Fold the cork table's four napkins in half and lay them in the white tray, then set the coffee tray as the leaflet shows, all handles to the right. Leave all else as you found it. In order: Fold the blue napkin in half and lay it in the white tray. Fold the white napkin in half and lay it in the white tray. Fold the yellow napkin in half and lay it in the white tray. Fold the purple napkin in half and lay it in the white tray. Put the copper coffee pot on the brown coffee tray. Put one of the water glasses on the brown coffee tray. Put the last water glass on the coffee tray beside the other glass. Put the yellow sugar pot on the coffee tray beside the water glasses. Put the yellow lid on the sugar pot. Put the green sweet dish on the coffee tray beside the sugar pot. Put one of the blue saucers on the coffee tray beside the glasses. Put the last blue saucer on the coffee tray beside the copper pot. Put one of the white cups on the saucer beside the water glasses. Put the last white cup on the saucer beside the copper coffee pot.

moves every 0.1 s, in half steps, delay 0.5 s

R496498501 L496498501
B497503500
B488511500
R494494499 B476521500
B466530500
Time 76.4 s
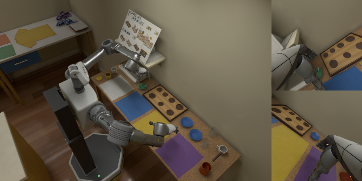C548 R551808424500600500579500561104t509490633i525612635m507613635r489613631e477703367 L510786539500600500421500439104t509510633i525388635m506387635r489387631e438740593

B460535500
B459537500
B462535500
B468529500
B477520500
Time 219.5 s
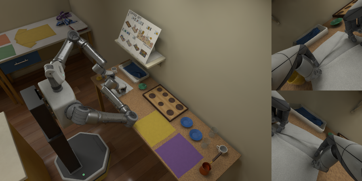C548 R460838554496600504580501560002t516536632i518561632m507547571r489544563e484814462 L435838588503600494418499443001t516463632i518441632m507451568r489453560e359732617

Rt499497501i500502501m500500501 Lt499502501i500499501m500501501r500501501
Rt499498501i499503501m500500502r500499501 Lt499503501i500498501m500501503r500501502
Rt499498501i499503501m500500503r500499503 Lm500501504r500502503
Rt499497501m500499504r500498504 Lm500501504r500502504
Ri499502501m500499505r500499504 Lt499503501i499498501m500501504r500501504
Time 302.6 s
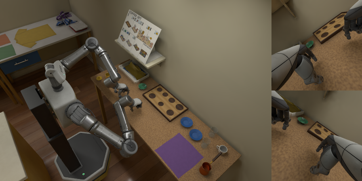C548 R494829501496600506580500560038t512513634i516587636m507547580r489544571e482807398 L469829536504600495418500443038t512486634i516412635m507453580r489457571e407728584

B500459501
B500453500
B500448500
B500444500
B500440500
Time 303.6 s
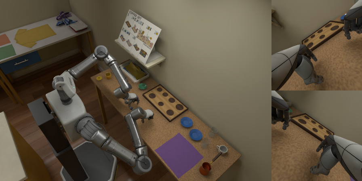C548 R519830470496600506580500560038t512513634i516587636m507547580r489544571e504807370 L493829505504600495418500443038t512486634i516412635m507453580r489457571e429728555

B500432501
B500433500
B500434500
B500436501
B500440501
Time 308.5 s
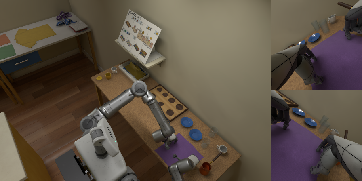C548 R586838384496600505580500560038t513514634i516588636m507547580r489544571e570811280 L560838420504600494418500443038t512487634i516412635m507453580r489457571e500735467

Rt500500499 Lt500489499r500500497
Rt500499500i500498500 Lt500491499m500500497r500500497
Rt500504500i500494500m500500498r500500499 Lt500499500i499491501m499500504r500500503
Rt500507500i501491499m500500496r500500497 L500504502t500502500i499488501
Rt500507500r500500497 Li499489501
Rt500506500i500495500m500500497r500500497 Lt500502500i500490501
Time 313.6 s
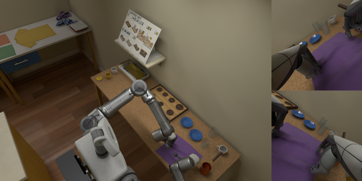C548 R586833384495600505580501560035t513516634i516586635m507547580r489544571e571808281 L560834420504600494418500442000t516463634i519449634m507453577r489457569e499733467

Li500499500
hold
hold
hold
hold
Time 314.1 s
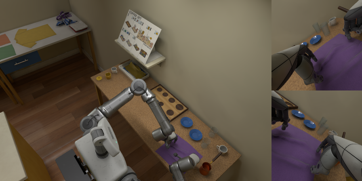C548 R586833384495600505580501560035t513516634i516586635m507547580r489544571e571808281 L560832419504600494418500443036t513485634i516414636m507453580r489457571e499731467

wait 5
R498500500 L498502500
R496502501 L498504500
R496506503 L496508499
R498510502 L496510499
R498512502 L496512499
R496510503 L496512501500500500500
R496508503 L496508501
L498504498
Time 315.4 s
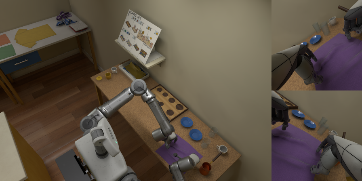C548 R586833384495600505580501560035t513516634i516586635m507547580r489544571e571808281 L560833419504600494418500443036t513485634i516413636m507453580r489457571e499732467

R498500500 L498502498
hold
hold
hold
hold
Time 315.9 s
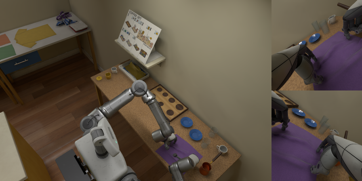C548 R586836385495600505580501560035t513516634i516586635m507547580r489544571e570810281 L559836419504600494418500443036t513485634i516413636m507453580r489457571e500734467

hold
R496498501
hold
R496498501
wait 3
R496502501 L496502501
R496504501 L496506501
R498504500 L498506500
R498504500 L498506498
R498504500 L498508498
R498506500
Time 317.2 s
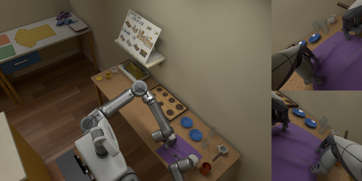C548 R586837385495600505580501560035t513516634i516586635m507547580r489544571e570811281 L559837419504600494418500443036t513485634i516413636m507453580r489457571e500734467

R498508500 L498506500
hold
Ri501501501
hold
L500508500
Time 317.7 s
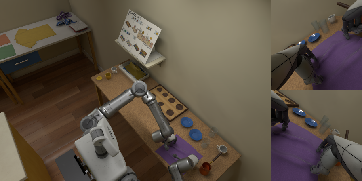C548 R586838385496600505580500560034t513516634i516586635m507547580r489544571e570811281 L559838419504600494418500443036t513485634i516413635m507453580r489457571e500735467

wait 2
Ri500498500 Li500502500
Rt500504500i500495500 Lt500496500i500505500
Ri500494500 Lt501492500
L498506498t501490500
Ri501494500 Lt500500501i500505500
Lt500499500i501503500
R496508499t500499500i501497500 Lt500494499i501508499m500500498r500500498
Rt500506500i501492499m500500499 Lt501487498i502513498m500500496r500500497
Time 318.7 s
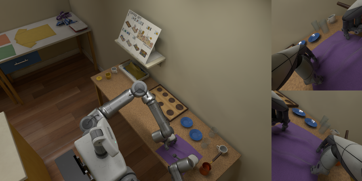C548 R586838385496600506580500560034t513515634i516584636m507547580r489544571e570812281 L559838419504600494418500443036t513486634i516414635m507453580r489457571e500735467

Rt501511499i502487498m500500496r500500497 Lt501485498i502515498r500500497
Rt501515498i502483497 L498506500t501484498i501513498m500500497r500500497
R498506500t501515498i501486498m500500496r500500497 Lt501484498i500508499m500500497r500500497
R500506502t501516498i501492498m500500497r500500497 Lt501485498i500506499m500500497r500500497
Rt501514498i501494499m500500497r500500497 Lt501486498i501505499m500500497r500499497
R500506502t501512499i500498500m500500497r500500497 Lt500490499i500502500m500500497r500499497
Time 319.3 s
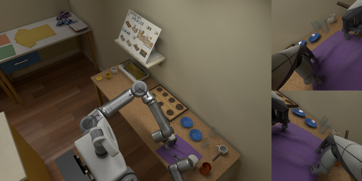C548 R586838385496600506580500560034t513515634i516584636m507547580r489544571e570812281 L559838419504600494418500443032t513484634i516419635m507453578r489456570e500735467

Rt500508499i499501501m500500497r500501497 L500506502t500495500i500499501m500500497r500499497
Rt500505500i499503502m500500497r500501497 Lt500497500i499497502m500499498r500499498
Rt500503500i499503501m500501498r500501498 Lt500498500
Rt500503500i499502501m500500501r500501500 Li499498501m500499502r500500502
Rt500503500m500500503r500500503 Lt500499500i499497501m500500503r500501503
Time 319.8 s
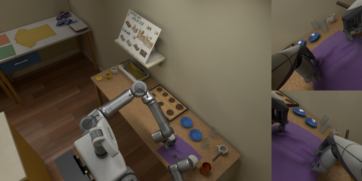C548 R585838385495600505580501561015t514524633i518564632m507547574r489544566e570811281 L559838419503600494418499443011t515471633i518435632m507453573r489456565e500736467

Rt500504500m499500504r500499504 Lt500497500i499498500m500500504r500501504
Rt501509499i501496499 Lt500493499i500503499
Rt501514497i501490497m500500499r500500499 L500506502t501487498i501508498m500500499r500499499
Rt501516497i501490497m500500497r500501497 Lt501486497i502509498m500500497r500499497
Rt501515497i501493498m500500497 Lt501486497i501507498m500500497
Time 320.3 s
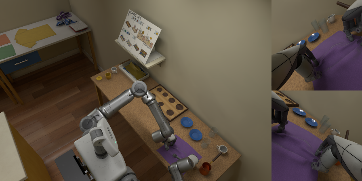C548 R585838385495600505580501561015t515526634i517567634m507548570r489545562e570811281 L559838419503600494418499443012t515471633i517434634m507452570r489455562e500736467

Rt501514497m500500497r500501497 Lt500489497i500505499m500499497r500499497
Rt500511497i500497499m500501497 Lt500492498
Rt500510498i500497500 L500506502t499494499m500499498r500499498
Rt500508498r499501499 Lt500493499i501503499
Rt500508498i500497500 Lt500493498i501504499
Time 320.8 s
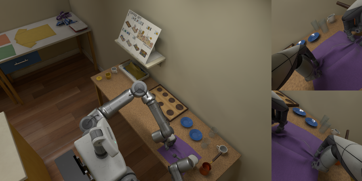C548 R585838385495600505580501561007t515529634i518558632m507547572r489545564e570811281 L559838419503600494418499443004t516467633i518440632m507453572r489455564e500736467

R500506502t500509498i500496499 L500506502t500492498
Rt500510498 Lt500492498i500504499
Rt501510498i501496499 Lt500492498
Rt501511497i501495498 Lt500492498i500505499
Rt501511497i501494498 Lt500491498
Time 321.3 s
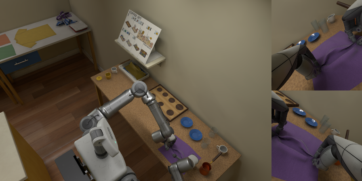C548 R585838385495600505580501561000t517538632i519555632m507548568r489546561e570811281 L559838419504600494418500443000t517460632i519444632m507451568r489453561e500736467

Rt501511497 Lt500491497i501505498
Rt501511497 L500506502t500490497i501506498
R500506502t501512497i501494498 L500504502t500490497
R500502502t501512497 L500500502t500490497
R498498500t501512497 L498496502t501489497
R498494500t501513496i501493497 L498492502t501489497i501507498
R498490500t501513496i501492497 L498490500t501489497
R496488501t501513496 L496488499500500500500t501489496
R496488499t501513496 L496488499t501488496i502509496
R498490498t501513496 L498490498t501488496
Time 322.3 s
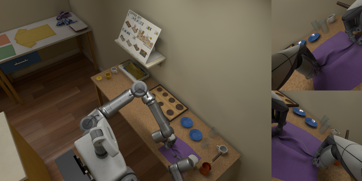C548 R586838385495600505580501561000t517538634i519554633m507548568r488547561e570811282 L559838419504600494418500443000t517460633i518445633m507451568r489453560e500736467

R498492500t501513496 L498494500t501488496
Rt501513496 L498496500t501488496
Rt501513496i501491497 Lt501489496
Rt501513496 Lt501489496
Rt501514496i502491497 Lt501489496
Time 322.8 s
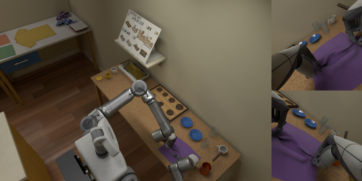C548 R586836385495600505580501560000t517538634i518555633m507548568r488547561e571810282 L559835419504600494418500442000t517459633i519444634m507451568r489453560e500734467

Rt501514495i502490496 Lt501489496
R498494500t501514495 L496494501t501489496
R498484500502500498500t501514496i501489496 L496486501502498498500t501489496
R496474499504498497500t501514496 L498474500t501489496
R496466499504498497500t501514495 L498466500502498498500t501489496
R496460501503498495500t501515495i502489496 L496460503503498495500t501489496
R498456502503498495500t501515495 L497456505503498495500t501489496
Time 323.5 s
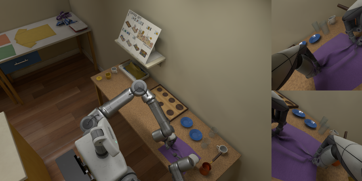C548 R586835385495600505580501560000t517539634i519555634m507548568r488547561e571810282 L559835419504600494418500443000t517459633i519444634m507451568r489453560e499733467

R499454504505498495500t501516495 L499454504505498493500t501489496
R497452505507500493500t502516495i502488495 L499456506507500493500t501489496
R498452509506500491500t502516495e490552541 L501454506506500491500t501489496
R500454510506500491500t501516495e458636598 L500454508506500491500t501489496
R500458510506502491500t501516495e443646627 L498456511506500491500t501489496
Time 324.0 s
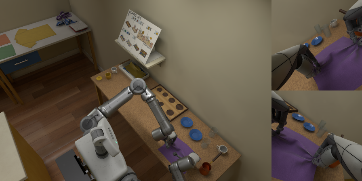C548 R586828385498600508579497561000t517539634i518554635m507548568r488547561e572807281 L559828419506600496419503441000t517459633i519444634m507451568r489453560e498728467

R498462513504502491500t501516495e454598619 L499458516507500493500t501489496
R495462517504502489500t501516495e475550592 L500460520508502490500t501489496
R494464524506502489500t501516495e494520564 L496464523508502488500t501489496
R496466529508500488500t501516494e504502544 L497466527508500488500t501489496
R496470533508500488500t501516494 L496470531510500488500t501489496
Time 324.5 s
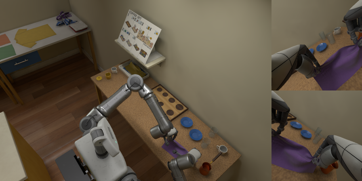C548 R586815387505599514578488562000t517539635i518554635m507548568r488547561e570818291 L560816421514599501420512441000t517459633i519444634m507451568r489453560e494720466

R495474536508500488500t501516495 L495476536510500490500t501489496
R491478538508500488500t501516495 L493478538508500490500t501489496
R489480539508500490500t501516495 L492480540506500491500t501489496
R488484541507500493500t501516495 L488484541505500493500t501489496
R486488542505500495500t501516495 L486490542505500493500t501489496
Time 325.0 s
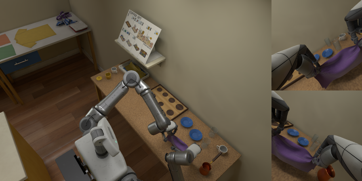C548 R587806393514597520577477560000t517539635i518555635m507548568r488547561e564831313 L561805427523597507421523443000t517459633i519443634m507451568r489453560e489713468

R484492542503500495500t501516494 L484494542t501489496
R484496542503500495500t501516494i502487495 L482496542503500495500t501489496
R484496542t501516495 L482496542t501489496e472498522
R482496542504500497500t501516495 L481498540504498497500t501489496
R481498540503500495500t502516495 L483496540504498497500t501489496
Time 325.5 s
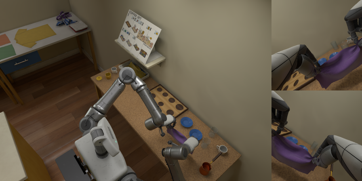C548 R586800403522594526574466557000t517539635i518555635m507548568r488547561e566830322 L560800438531594514423534445000t517459633i519443634m507451568r489453560e482710472

R481496540t502517495 L484498542502500498500t501489496
R484496542504500497500t502517495 L482498542502500498500t501489496
R482498542504500497500t502517494 L482496542503500495500t501489496
R483498540504500497500t502517494i503486495 L481496540t501489496
R483496540504500497500t502517494 L481498540502500498500t501489496
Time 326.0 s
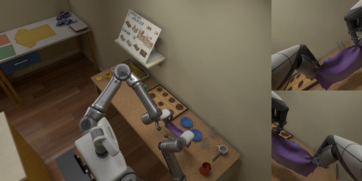C548 R582799415525592529573462556000t517539635i518554635m507548568r488547561e566829332 L556799450535592517425538446000t517459633i519443634m507451568r489453560e474709479

R483496540503500495500t502517494 L483498540504500497500t501489496
R484496542t502517494i500485494e500490531 L484498542504500497500t501489496
R483498540502500498500t502517495 L484496542501500496500t501489496
R483498540504498497500t502518495 L483496540501500496500t501489496e466504515
R483496540504500497500t502519494i502485494 L483496540504500497500t501489496
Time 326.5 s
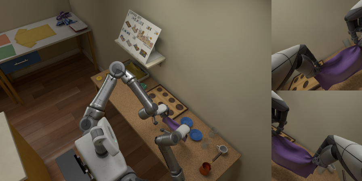C548 R578799427528591531572459555000t517539635i519555635m507548568r488547561e564828341 L552799461538591518426541447000t517459633i519443634m507451568r489453560e464710486

R485496536504500497500t502520494i503484494 L485496536504500497500t501489496
R484496534504498497500t502520493 L488498531t501489496
R489498529502500498500t502520493 L489500529502500498500t501489496
R492498520t502520493 L492500520t501489496
R494498513t502520493 L496500513t501489496
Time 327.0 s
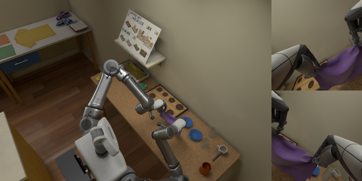C548 R574798438531589533571456555000t517539635i518554635m507548568r488547561e563826350 L548798473540589520427544448000t517459633i519443634m507451568r489453560e454711491

Rt502520493 L499500506t501489496
Rt502520493 Lt501489496
Rt502520493 Lt501489496
Rt502520493 Lt501489496
Rt502520493 Lt501489496
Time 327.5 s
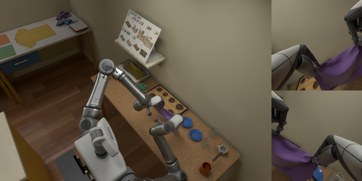C548 R571798446533588534570453554000t517540635i518554635m507548568r488547561e561825356 L546798481542588522428547449000t517459633i519443634m507451568r489453560e447713494

Rt502520493 Lt501489496
Rt502520493 Lt501489496
Rt502520493 L502502502t501489496
Rt502520493 Lt501489496
Rt502520493 L500500500t501489496
Rt502520493 Lt501489496
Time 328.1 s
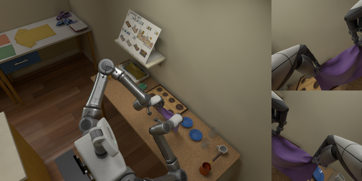C548 R571798447533588534570453554000t517540635i518554635m507548568r488547561e561825357 L545798482542588522428547449000t517459633i519443634m507451568r489453560e447713494

Rt502520493 Lt501489496
Rt502520493 Lt501489496
Rt502520493 Lt501489496
Rt502520493 Lt501489496
Rt502520493 Lt501489496
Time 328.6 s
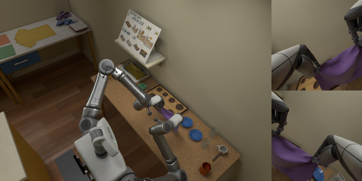C548 R571798447533588534570453554000t517540635i518554635m507548568r488547561e561825357 L546798482542588522428547449000t517459633i519443634m507451568r489453560e447713494

Rt502520493 Lt501489496
Rt502520493 Lt501489496
Rt502520493e509492494 Lt501489496
Rt502520493e539466482 Lt501489496
R500498500t502520493e565436469 Lt501489496
Rt502520493e573416467 Lt501489496
Rt502520493e571408466 Lt501489496
R497496494500498500500t502520493e563404469 Lt501489496
Rt502520493e556398473 Lt501489496
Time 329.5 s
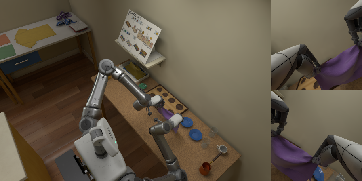C548 R571798447533588534570453554000t517540635i518554635m507548568r488547561e562825357 L545798482542588522428547449000t517459633i519443634m507451568r489453560e447713494

Rt502520493e545400479 Lt501489496
R500498498t502520493e524436489 Lt501489496
Rt502520493e507476497 Lt501489496
R500498498t502520493 Lt501489496
Rt502520493 Lt501489496
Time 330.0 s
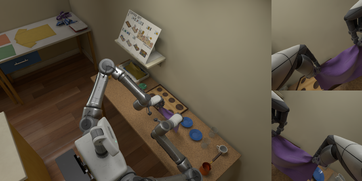C548 R571798447534588534570452554000t517540635i518554635m507548568r488547561e579803349 L546798482542588522428547449000t517459633i519443634m507451568r489453560e447713494

Rt502520493 Lt501489496
Rt502520493 Lt501489496
Rt502520493 Lt501489496
Rt502520493 Lt501489496
Rt502520493 Lt501489496
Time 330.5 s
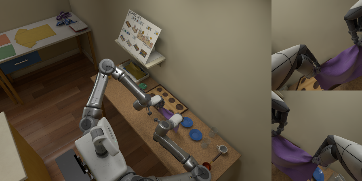C548 R571798447533588534570453554000t517540635i518554635m507548568r488547561e586789346 L546798482542588522428547449000t517459633i519443634m507451568r489453560e447713494

Rt502520493 Lt501489496
Rt502520493 Lt501489496
Rt502520493 Lt501489496
Rt502520493 Lt501489496
Rt502520493 Lt501489496
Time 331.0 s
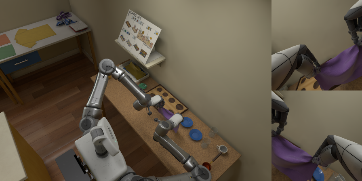C548 R571798447533588534570453554000t517540635i518554635m507548568r488547561e586789346 L546798482542588522428547449000t517459633i519443634m507451568r489453560e447713494

Rt502520493 Lt501489496
Rt502520493 Lt501489496
Rt502520493 Lt501489496
Rt502520493 Lt501489496
Rt502520493 Lt501489496
Rt502520493 Lt501489496
Rt502520493 Lt501489496 B500502500
Rt502520493 Lt501489496 B500508500
Rt502520493 Lt501489496 B500516500
Rt502520493 Lt501489496 B500524500
Rt502520493 Lt501489496 B500531500
Rt502520493 Lt501489496 B500537500
Rt502520493 Lt501489496 B500543500
Rt502520493 Lt501489496 B500549499
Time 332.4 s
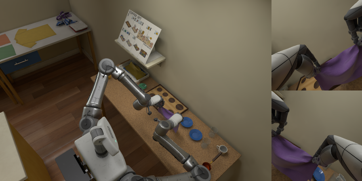C548 R570798448533588535570453554000t517540635i518554635m507548568r488547561e585789347 L545798483542588522428547449000t517459633i519443634m507451568r489453560e446713496

Rt502520493 Lt501489496 B500555499
Rt502520493 Lt501489496 B500560500
Rt502520493 Lt501489496 B500564500
Rt502520493 Lt501489496 B500567500
Rt502520493 Lt501489496 B500569500
